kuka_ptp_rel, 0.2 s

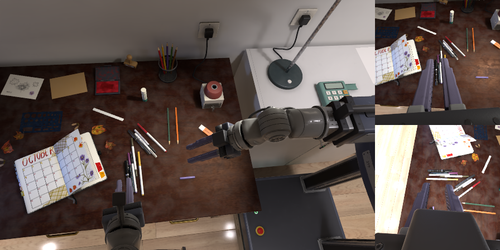R joints 2 7 7 2 -45 -2, 632 -181 324, 70 0 -71, 0 -100 0, 27. L joints -8 167 184 47 -79 100, 814 -113 334, 9 -74 -67, -99 -11 0, 12. Torso joints 754. Camera 716 18 991, -11 -39 -91, -99 11 7

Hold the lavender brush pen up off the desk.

R: PTP_REL {A1 -0.02, A2 0.1, A3 0.1, A4 -0.01, A5 -0.12, A6 0.02}
L: PTP_REL {A1 0.05, A2 0.1, A3 0.0, A4 0.08, A5 -0.03, A6 -0.05}
SET_torso({t1 -20.2})
